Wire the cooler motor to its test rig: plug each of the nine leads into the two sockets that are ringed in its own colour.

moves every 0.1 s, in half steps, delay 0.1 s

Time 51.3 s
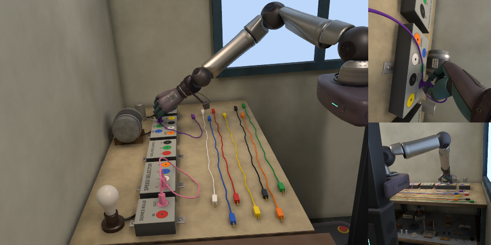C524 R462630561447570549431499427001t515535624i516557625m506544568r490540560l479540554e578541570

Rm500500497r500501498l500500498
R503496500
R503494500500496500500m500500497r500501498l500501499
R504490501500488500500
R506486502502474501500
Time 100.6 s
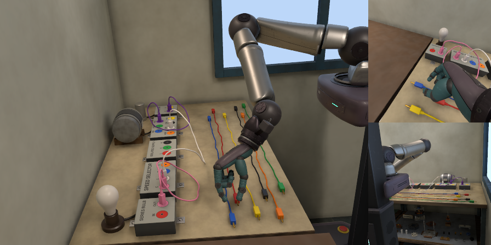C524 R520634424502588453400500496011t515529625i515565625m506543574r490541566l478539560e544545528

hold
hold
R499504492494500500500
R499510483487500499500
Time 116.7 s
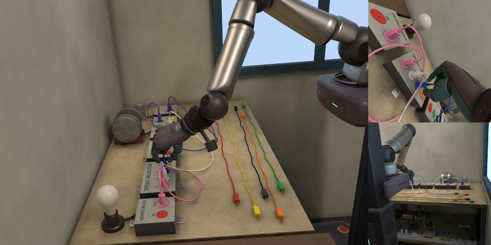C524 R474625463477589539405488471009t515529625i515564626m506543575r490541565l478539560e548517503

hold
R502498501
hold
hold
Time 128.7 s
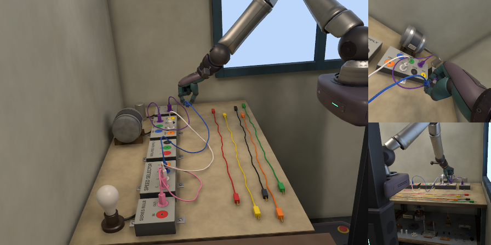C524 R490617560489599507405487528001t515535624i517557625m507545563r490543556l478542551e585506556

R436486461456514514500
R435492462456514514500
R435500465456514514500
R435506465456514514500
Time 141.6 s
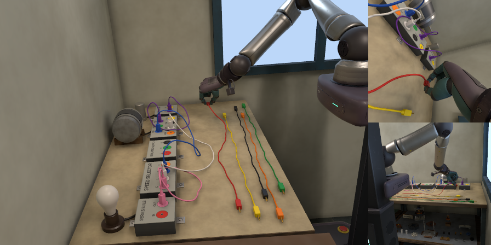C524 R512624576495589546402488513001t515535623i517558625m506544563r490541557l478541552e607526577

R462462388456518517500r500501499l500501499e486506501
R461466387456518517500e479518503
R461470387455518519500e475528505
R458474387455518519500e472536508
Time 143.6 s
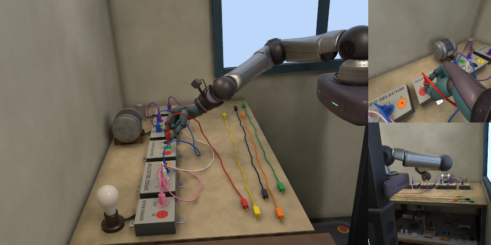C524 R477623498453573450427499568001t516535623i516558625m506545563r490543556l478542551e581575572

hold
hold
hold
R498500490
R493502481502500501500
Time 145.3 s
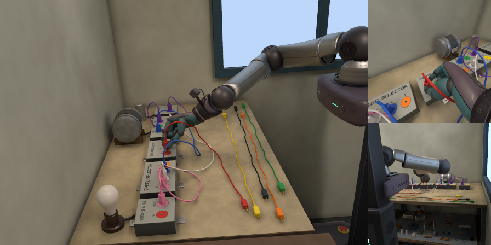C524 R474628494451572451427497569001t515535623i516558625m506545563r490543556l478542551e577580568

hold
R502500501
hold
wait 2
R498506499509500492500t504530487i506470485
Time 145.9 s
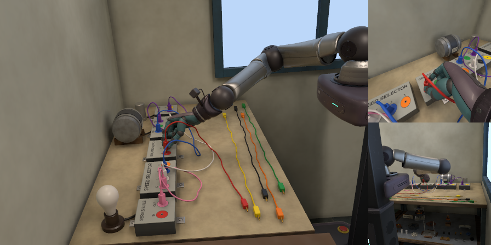C524 R474628494451572451427497569001t515535623i516558625m506545563r490543556l478542551e577580568

R498510496519500482500t504531485i506468483
R497512495529500472500t504532485
R498512493533502468500i507467482e434434464
R498510493536502465500e430440452
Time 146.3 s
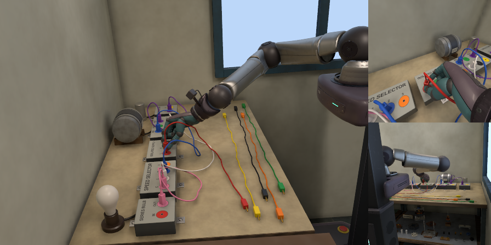C524 R474629494457579457427497568001t516536623i516558625m506545563r490543556l478542551e572575566

R501510493534502466500e435452449
R504514495
R508520499510500488500
R510524501
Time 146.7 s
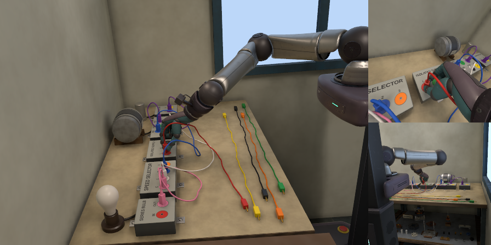C524 R474630493471592473427497569001t517536623i516558625m506545563r490543556l478542551e563566559

R506526500
R504522495500500500500
R507522495
hold
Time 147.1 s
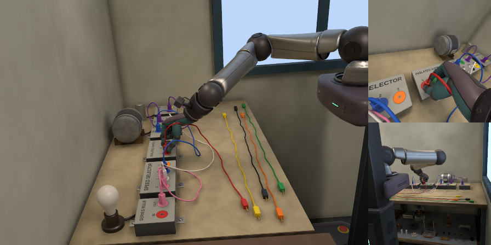C524 R474632494471592474427497569001t518536623i516558625m506545563r490543556l478542551e562567559

R507522498
R504510498
R500500500
R498498499
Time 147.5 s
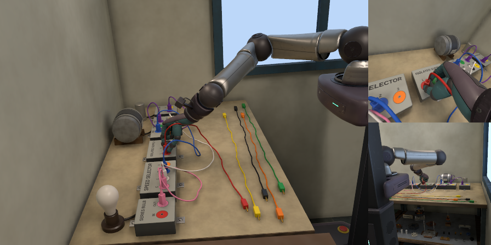C524 R474632494471592474427496569001t518536623i516558625m506545563r490543556l478542551e562567559

hold
hold
R501500498
hold
hold
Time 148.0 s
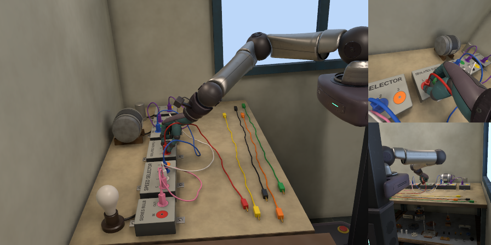C524 R474631493472592474427497569001t517536624i516558625m506545563r490543556l478542551e562566559

Rt502529487i506470485m500500501l500500501
Rt500516494i503484493m500501503r500498504l501498502
Rt498499500i500501499m500497507r500497508l501499505
Rt497493501i499507500m500497508r500498506l501498505
Rt497493501i499508501m500499508
Rt498493501i499507501r500500502
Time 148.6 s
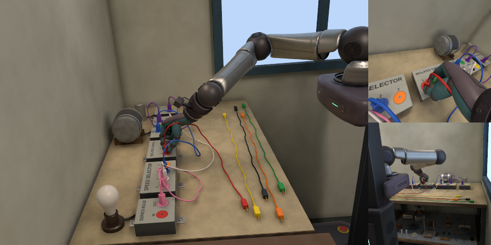C524 R474632493472592474427497569005t516532624i516562625m506542570r490540563l479540556e562566559

Rt500498500i500502500m500500502r500500502l500500502
Rm500500501r500500502l500500502
R504494501r500500502
R506488502l500500501
R512472508l500500501
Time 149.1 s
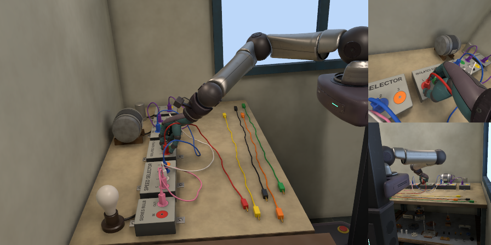C524 R474632493472592474427497569011t515528624i515565625m507543574r490540565l478540558e562566559

R518452513e517480517
R525432517500496500500
R530416518500492500500
R535408509502486504500l501499501
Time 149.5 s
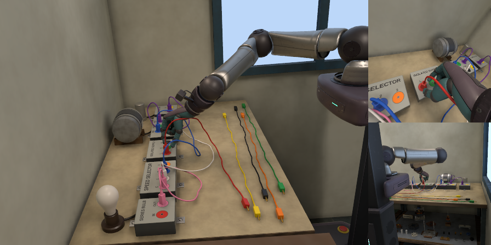C524 R476625495472592474427497568011t515528624i515565625m507543574r490540566l478540559e564563561

R540404500503482508500e541448533
R547408485505482512500e537452527
R553416469508482515500e528460519
R560432452510484519500e513466506
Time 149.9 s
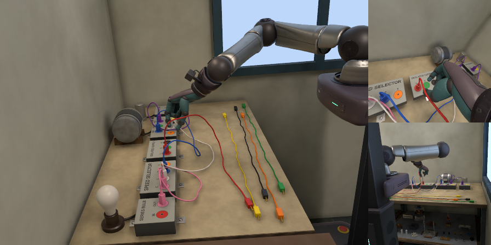C524 R482610496471592473422493562011t515528624i515565625m507543574r490540566l479539560e571554567

R566450436511484520500e498476496
R570470426512484523500e485490487
R571486418509484523500e475502481
R571502418506484521500e469512478
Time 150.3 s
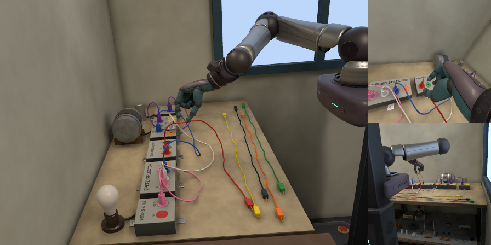C524 R492601487463589475418481554011t515528624i515565625m507543574r490540566l479539560e571549567

R569512417504482517500e464518474
R565520419502480513500e462522470
R562528419499476507500e467528471
R560534422497474500500
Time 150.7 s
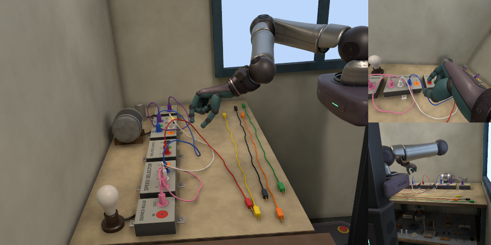C524 R503602474456586474416471545011t515528624i515565625m507543574r490540566l479539560e566551563

R558538424495470496500
R557542425494466489500
R553548427493464483500e488522487
R552552428493462478500e491522489
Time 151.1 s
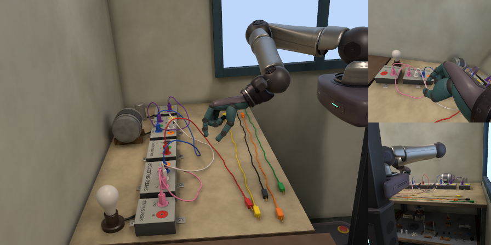C524 R512608461462586466409472532011t515528624i515565625m507543574r490540566l479539560e562555559

R549556431495460475500e491522492
R546560434494460473500
R544564437495460475500
R540568445497462476500
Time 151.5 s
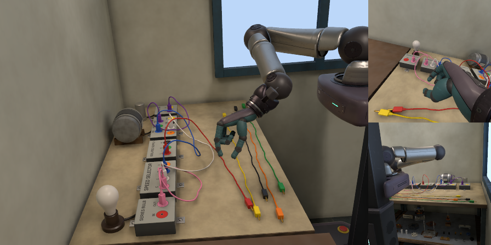C524 R521617449482588457402485511011t515528624i515565625m507543574r490540566l479539560e560559557

R535570454497462479500e489514488
R527564465497466485500
R520552477498472490500
R513536485498480496500
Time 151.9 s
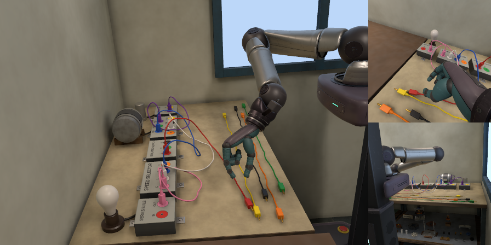C524 R528629441502589454400498491011t515528624i515565625m507543574r490540566l479539560e558561555

R507522492
R504510495498494499500
hold
hold
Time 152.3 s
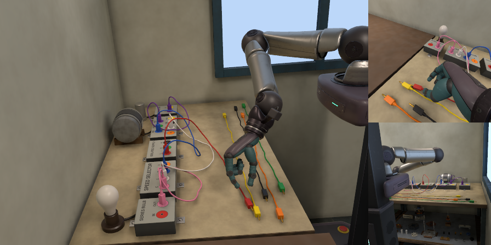C524 R529634439508588454402500482011t515528624i515565625m507543574r490540566l479539560e558562554

R502498501
hold
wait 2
R504504493496500499500
R503512484489500498500
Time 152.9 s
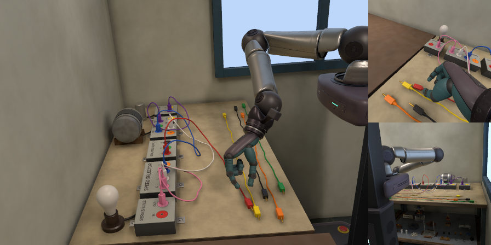C524 R529634439509588454402500481011t515528624i515565625m507543574r490540566l479539560e558562554

R505526473477500496500
R505540467467498495500e534608516
R505546473463498494500e548618521
R503546484466498494500e555608522
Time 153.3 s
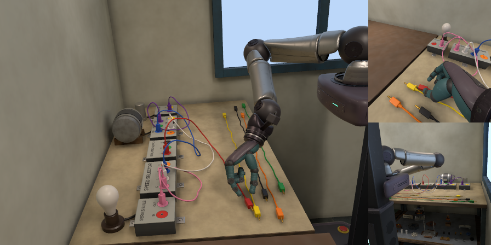C524 R530638434511581443402500481011t515528624i515565625m507543574r490540566l479539560e560571555

R504534493476500495500e544574517
R501520498486500498500
R497510500
R494504498497500500500
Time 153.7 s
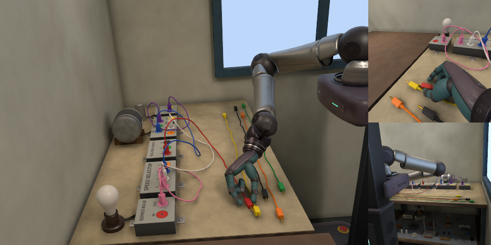C524 R530643432514573433402500480011t515528624i515565625m507543574r490540566l479539560e567585558

R494502498t500501500
hold
hold
Rt499504499
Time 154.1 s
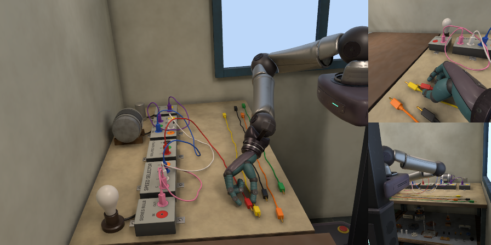C524 R529643432514572432402500480014t515526625i515565625m507543574r490540566l479539560e567585558

Rt499505499
hold
R500496500503500503500t499506499
R500484500509502502500
R503460508517502504500t499507499
R510434522527504505500t500503500
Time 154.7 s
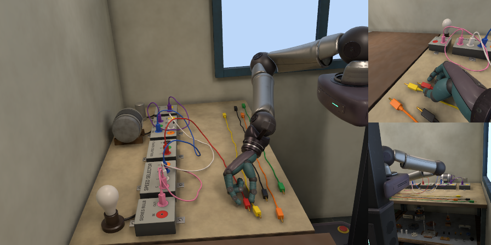C524 R529642432513574434402500481009t515530624i515565625m507543574r490540566l479539560e566584558

R515430534536504507500t501499500e461376493
R517452539537504506500t501497500e468392488
R515480532530502505500t500497500
R510498519520500504500
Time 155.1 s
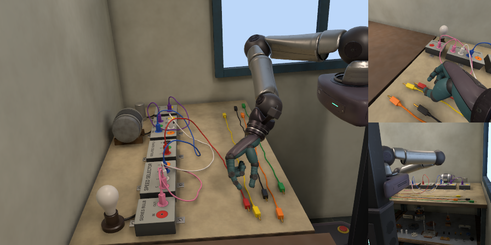C524 R531633438509585448401500483009t515530624i515565625m507543574r490540566l479539560e560567557

R506504508511500502500
hold
hold
hold
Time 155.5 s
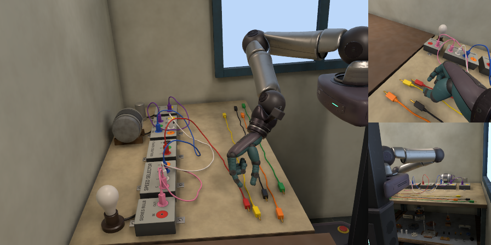C524 R531634440508588454401500483010t515529624i515565625m507543574r490540566l479539560e558563555

hold
Re497492497
Re489472491
Re486456485
R501498498e483448480
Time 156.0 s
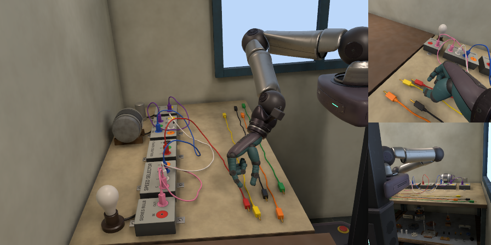C524 R531634440508588454401500483010t515529624i515565625m507543574r490540566l479539560e558561555

R498498493496500499500
R496498483490502499500
R492504472483506498500
R490516465476508497500
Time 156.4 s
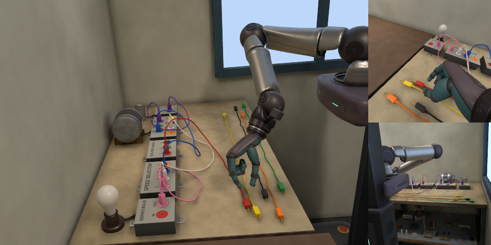C524 R531634438508587451401500484010t515529624i515565625m507543574r490540566l479539560e556556552

R491532468471510496500
R493544478469510497500
R498548490471508496500
R500542497476508497500
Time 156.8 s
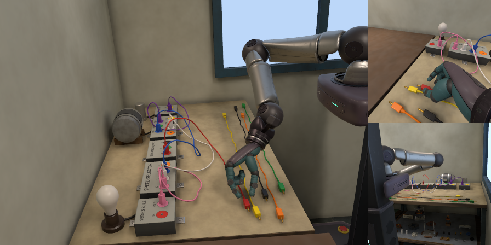C524 R529638433507578438401500489010t515529624i515565625m507543574r490540566l479539560e558571554

R501528498484504500500
R501516498490504499500
R500508500
hold
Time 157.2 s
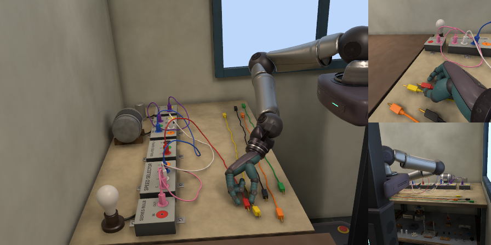C524 R529643432506572431400500491010t515529624i515565625m507543574r490540566l479539560e564583557

R498502499t500499501
hold
hold
hold
